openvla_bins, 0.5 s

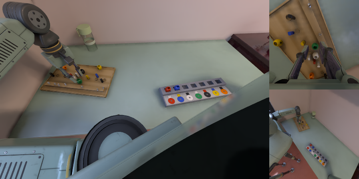R -304 -72 465, 1 54 84, -56 70 -45, 34. Base. Head -27 57. Camera 427, 0 -54 -84

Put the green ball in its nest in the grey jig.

123 129 130 128 130 131 73 128 128 128 128 128
